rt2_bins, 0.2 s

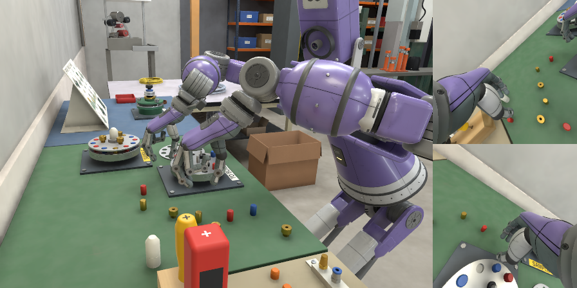R 590 -61 89, -1 0 -100, 100 -10 -1, 33, tips 15 22 124, 24 70 126, 6 70 126, -10 41 62. L 555 243 154, 0 0 -100, -98 19 0, 33, tips 15 -23 125, 24 -71 126, 6 -71 126, -10 -40 66. Base. Camera 702 799 436, -28 -90 -34, -96 29 2

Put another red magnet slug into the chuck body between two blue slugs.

0 152 150 118 127 127 138 168 128 128 128 128 128 128 128 128 128 128 128 129 128 128 128 128 128 128 168 128 128 128 128 128 128 128 128 128 128 128 128 128 128 128
